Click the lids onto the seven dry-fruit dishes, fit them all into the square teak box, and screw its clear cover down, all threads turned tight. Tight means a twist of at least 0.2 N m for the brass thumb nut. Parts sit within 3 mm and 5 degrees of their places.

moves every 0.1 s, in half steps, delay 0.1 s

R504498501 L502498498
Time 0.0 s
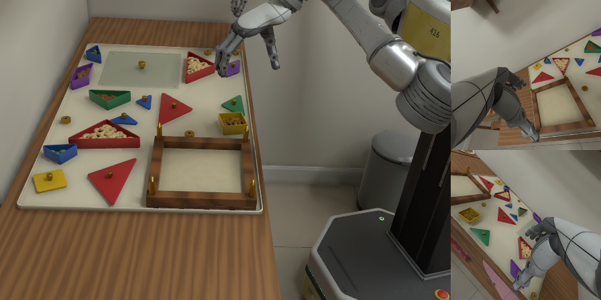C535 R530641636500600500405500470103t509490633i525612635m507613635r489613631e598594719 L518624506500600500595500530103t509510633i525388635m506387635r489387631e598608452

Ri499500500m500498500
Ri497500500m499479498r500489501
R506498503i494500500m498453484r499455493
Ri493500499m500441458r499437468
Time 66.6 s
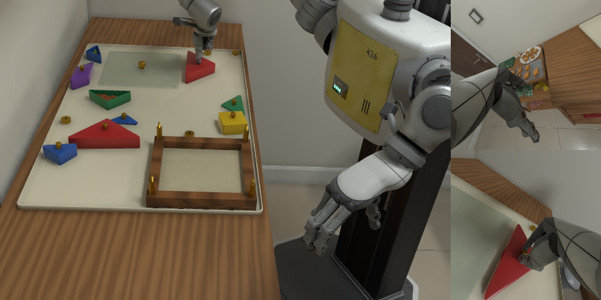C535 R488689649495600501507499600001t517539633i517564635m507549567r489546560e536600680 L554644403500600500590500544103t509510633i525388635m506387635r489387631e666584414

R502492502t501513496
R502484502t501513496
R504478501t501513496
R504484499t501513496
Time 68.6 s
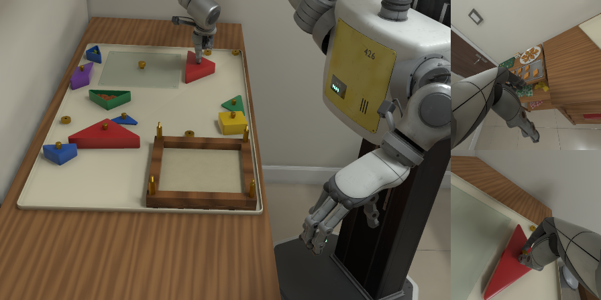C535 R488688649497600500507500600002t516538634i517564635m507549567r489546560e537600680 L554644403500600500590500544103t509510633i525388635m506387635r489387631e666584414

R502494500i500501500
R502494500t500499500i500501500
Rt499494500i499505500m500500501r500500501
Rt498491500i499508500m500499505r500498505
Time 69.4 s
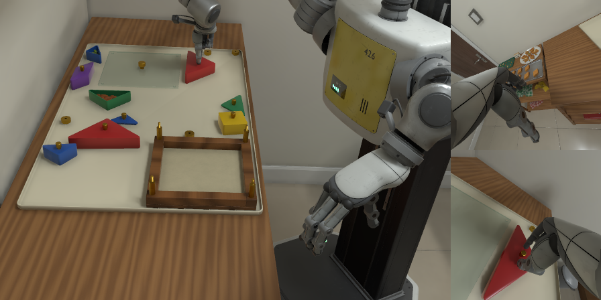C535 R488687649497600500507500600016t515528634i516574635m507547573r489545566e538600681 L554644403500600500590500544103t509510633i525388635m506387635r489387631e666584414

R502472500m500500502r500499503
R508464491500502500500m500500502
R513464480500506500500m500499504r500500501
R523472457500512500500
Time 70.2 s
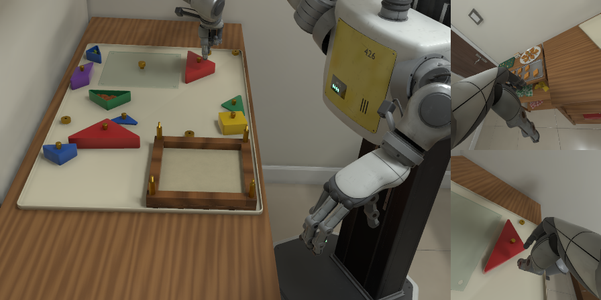C535 R495678635497600501520500598013t515530634i517572635m507547580r489543571e531598677 L554644403500600500590500544103t509510633i525388635m506387635r489387631e666584414

R552498407498530498500t500500501i500500501m499501500r500500499
R552502407499528496500t500501500i500499500
R549506411497526495500t499497501i499502501r500500501e415486425
R544512418496526497500
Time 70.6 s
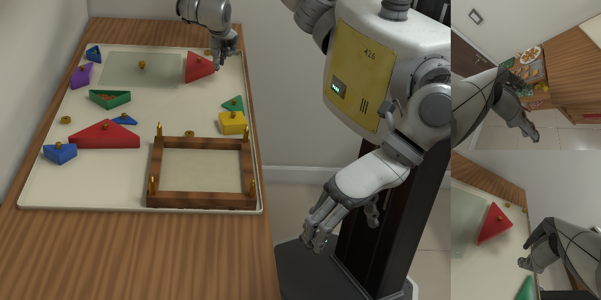C535 R506677615498600501540500592012t515531634i517572635m506547580r489543571e511594664 L554644403500600500590500544103t509510633i525388635m506387635r489387631e666584414

R541518424496524497500
R537528435497520495500t500499500i500499500
R528538450498516498500
R520540467498512498500
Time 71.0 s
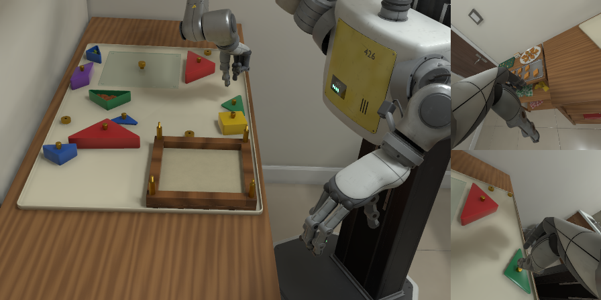C535 R514681598499600501555500583013t515530635i516572636m506547580r489543571e495594648 L554644403500600500590500544103t509510633i525388635m506387635r489387631e666584415

R511536484
R505524497496502499500
hold
hold
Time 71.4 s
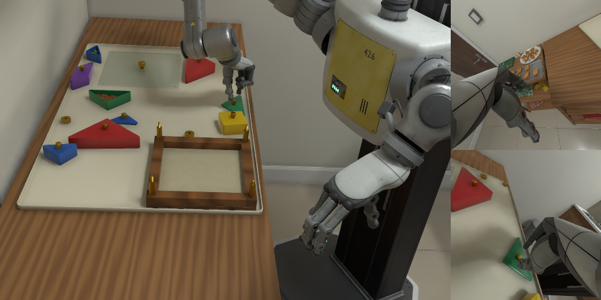C535 R517689594500600501560499580014t515530634i516572636m506547580r489543571e489598641 L554644403500600500590500544103t509510633i525388635m506387635r489387631e666584415

R502500500
hold
R502506500
R504516503t500501500i500498500e493504491
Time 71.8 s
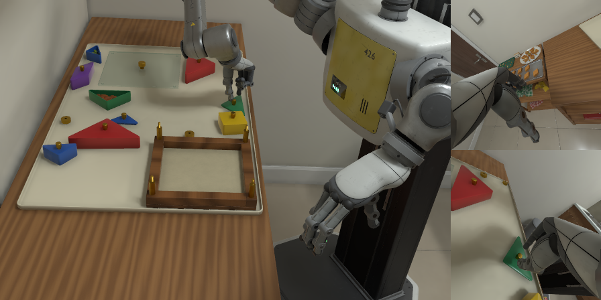C535 R517689594500600500560500580013t515530634i516572636m506547580r489543571e489598641 L554644403500600500590500544103t509510633i525388635m506387635r489387631e666584415

R504522503t501504500i500495500e490506486
R502524502t501506500i500494500
R502516500i501494500
R502506500t501505500i501493500
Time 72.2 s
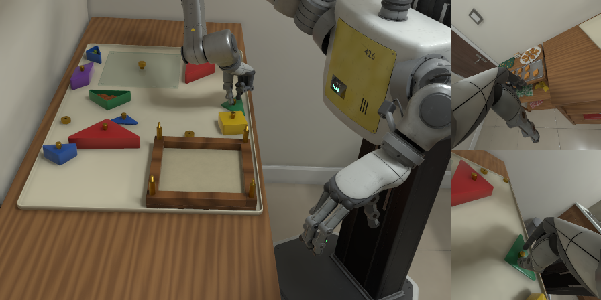C535 R517694594500600500560500580008t516533634i517568636m506547580r489543571e487600639 L554644403500600500590500544103t509510633i525388635m506387635r489387631e666584415

Rt501505500i501494500
Rt501505500i501493500
Rt500504499i500495498
Rt501509497i501490496m501500497r500500497
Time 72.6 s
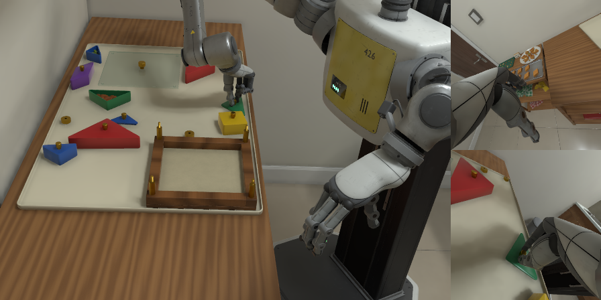C535 R517694594500600500560500580002t516537635i517563637m506547580r489543571e487600639 L554644403500600500590500544103t509510633i525388635m506387635r489387631e666584415

R500498502t501515494i502485493
R500492502t501515494m500500497r500500497
R502484502t502516495i503485495m500500497r500500497
R502480500t501515495m500500497r500500497
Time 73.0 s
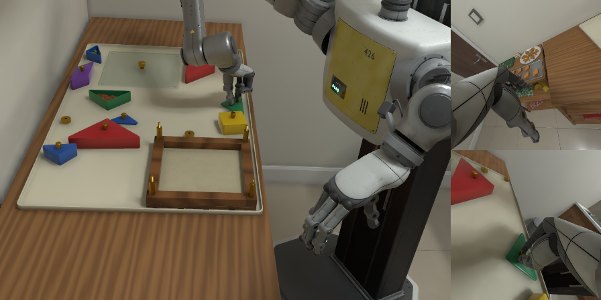C535 R517694594500600500560500580001t516537634i517561635m507548577r489543569e487600639 L554644403500600500590500544103t509510633i525388635m506387635r489387631e666584415

R502484500t501515496m500500497r500500497
Rt501515495i502484494m500500497r500500497
Rt501515495m500500497r500501497
Rt501515495m500500497r500501497
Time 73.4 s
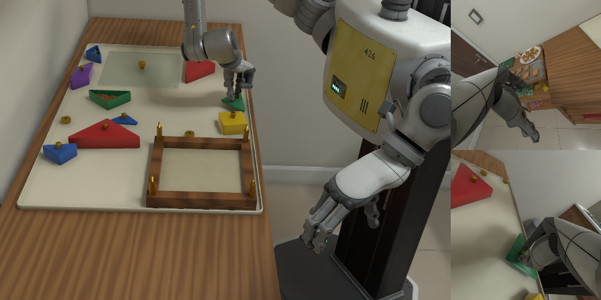C535 R517691594500600500560500580001t516538634i518562636m507548574r489543565e488599640 L554644403500600500590500544103t509510633i525388635m506387635r489387631e666584415

Rt501515495m500500497
Rt501515495m500500497r500501498
Rt501515495m500500497
R502498502t501515495m500501498r500501499
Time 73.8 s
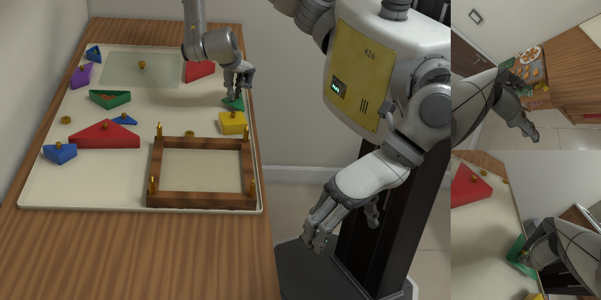C535 R517691594500600500560500580001t516538634i517562636m507548570r489545562e488599640 L554644403500600500590500544103t509510633i525388635m506387635r489387631e666584415

Rt501515495r500502499
Rt501515495
R502500502t501515495
Rt501515495
R502494502t501515495
R500478502t501515495
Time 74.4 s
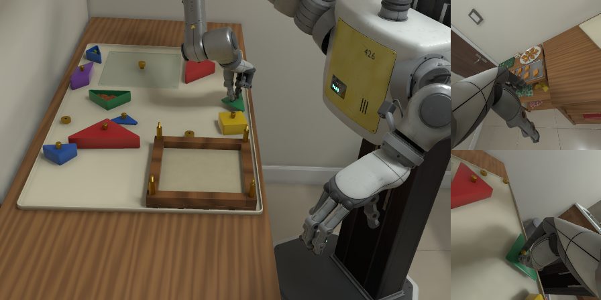C535 R517691594500600500560500580001t516538634i517562636m507549568r489547560e488599640 L554644403500600500590500544103t509510633i525388635m506387635r489387631e666584415

R494462501500496500500t501515495
R476450498500488500500t501515495
R458448497500478500500t501515495
R440456496502470500500t501514495
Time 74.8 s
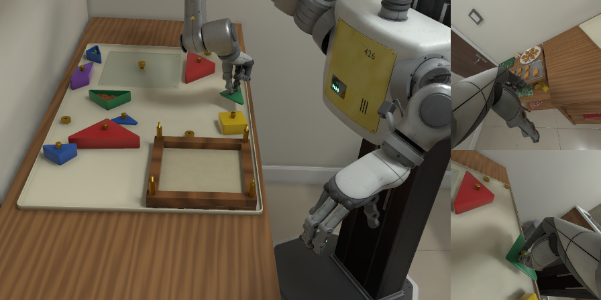C535 R515684594500600500556500583001t516538634i517562636m507549568r489547560e491595643 L554644403500600500590500544103t509510633i525388635m506387635r489387631e666584415

R428468496502464502500t501514495e500478486
R423480498502462502500t501515495e497484481
R421488497502460502500t501515495e495490483
R421494497502460502500t501515495e494492485
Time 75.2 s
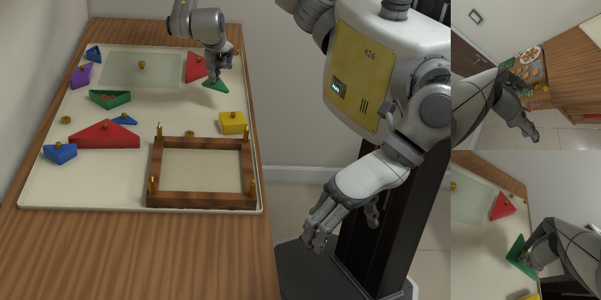C535 R500676593500600500534500594001t516537634i517562636m507549568r489547560e492591642 L554644403500600500590500544103t509510633i525388635m506387635r489387631e666584415

R421496497502460502500t501515495e494494487
R421498497502462502500t501515495e494496489
R422500495499462504500t501515495e496496489
R422500495499460504500t501515495
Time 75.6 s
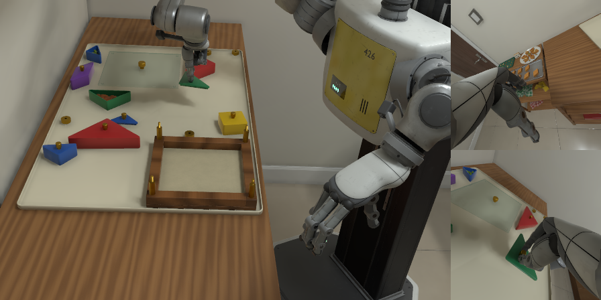C535 R482676592500600501505499600001t516538634i517562636m507549568r489547560e491589640 L554644403500600500590500544103t509510633i525388635m506387635r489387631e666584415

R421500497502460502500t501515495
R421500497502460502500t501515495
R422500495501460504500t501515495
R422498495499460504500t501515495
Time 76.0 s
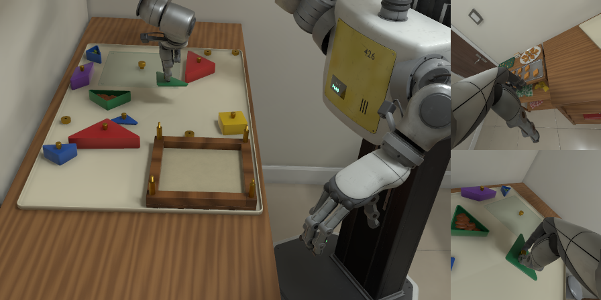C535 R465676591500600501476499597001t516538634i517562636m507549568r489547560e491589639 L554644403500600500590500544103t509510633i525388635m506387635r489387631e666584415

R421498497500460502500t501515495
R421500497502460502500t501515495e499498496
R421504497501460504500t501515495e497498493
R422504495499460504500t501515495
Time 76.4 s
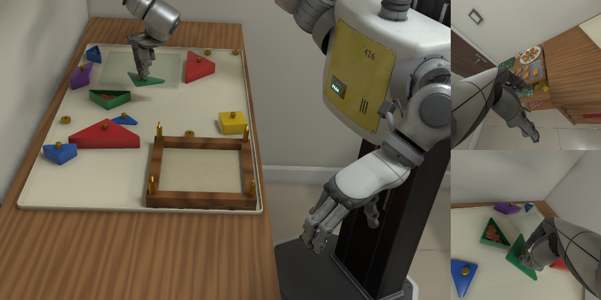C535 R448676590499600502449498586001t516538634i517562636m507549568r489547560e491589639 L554644403500600500590500544103t509510633i525388635m506387635r489387631e666584415

R423506498500462502500t501515495
R429510499502466502500t501515495
R441514499502470502500t501515495
R462520498499478504500t501515495
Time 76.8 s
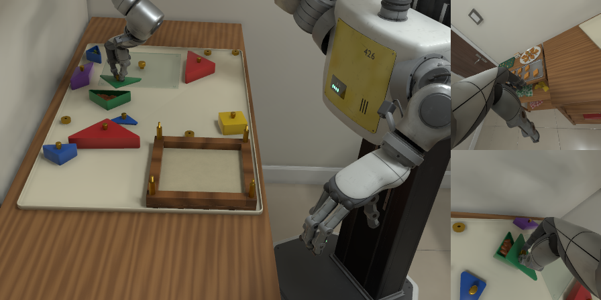C535 R431677589498600502427497568001t516538634i517562636m507549568r489547560e490590638 L554644403500600500590500544103t509510633i525388635m506387635r489387631e666583415

R480520499497488504500t501515495
R494512501t501515495
Rt501515495
R502500500t501515495
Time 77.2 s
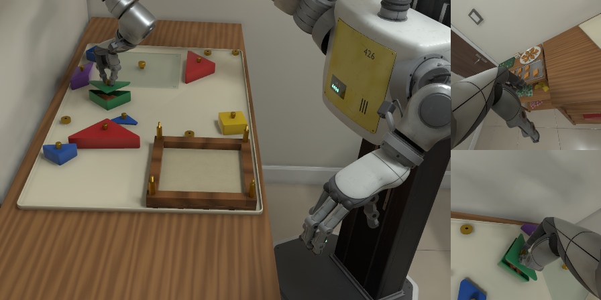C535 R425681589497600502420497560001t516538634i517562636m507549568r489547560e489592638 L554644403500600500590500544103t509510633i525388635m506387635r489387631e666583415

Rt501515495
Rt501515495
R500504500t501515495
R500510500502500500500t501515495
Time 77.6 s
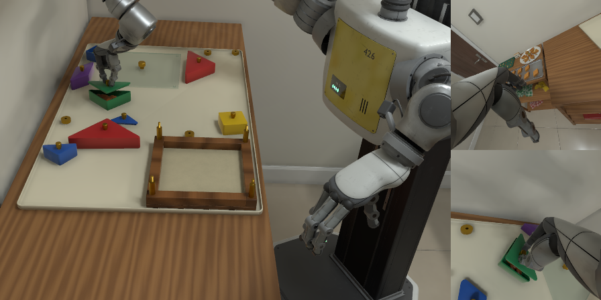C535 R425681589497600501420497560001t516538634i517562636m507549568r489547560e489592638 L554644403500600500590500544103t509510633i525388635m506387635r489387631e666583415

R502512500t501515495
R502514500t501515495
R502514500t501515495
R502516502t501515495
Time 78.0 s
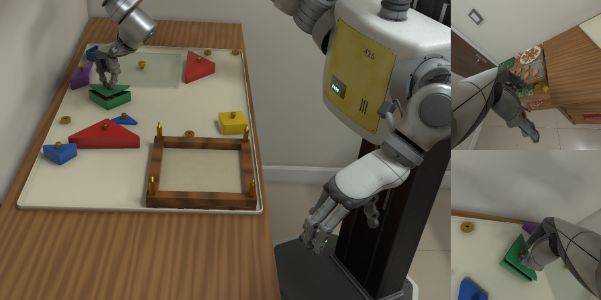C535 R425684588497600502420496560001t516538634i517562636m507549568r489547560e488594637 L554644403500600500590500544103t509510633i525388635m506387635r489387631e666583415

R502518502t501515495
R502518500t501515495
R502518500t501515495
R502522502t501514496
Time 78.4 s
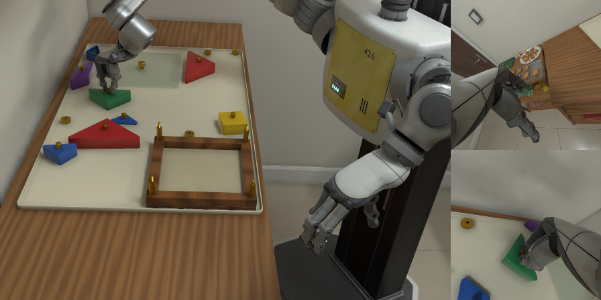C535 R425688588497600502420496560001t516538634i517562636m507549568r489547560e487595636 L554644403500600500590500544103t509510633i525388635m506387635r489387631e666583415

R500528502t501514496
R500534502t501514496
Rt501514496
Rt501514496
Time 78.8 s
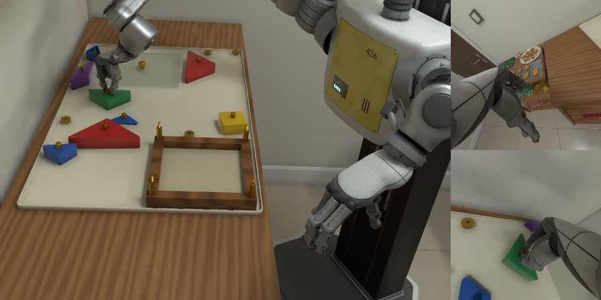C535 R425688588496600502420496560001t517538634i517562636m507549568r489547560e487596636 L555644403499600500590500544103t509510633i525388635m506387635r489387631e666584414

R500522502t501514496
R500512502t501514496
R500502502t501514496
R500490502t501514496e501492496
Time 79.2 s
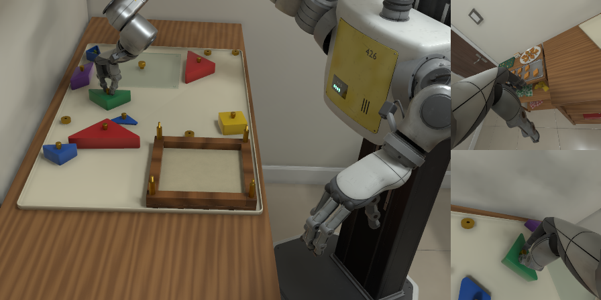C535 R425688588497600502420496560001t517538634i517562636m507549568r489547560e487596636 L554644403500600500590500544103t509510633i525388635m506387635r489387631e666584414

R502482502t501515495e503486496
R504478501t501515495
Rt501515495
Rt501515495
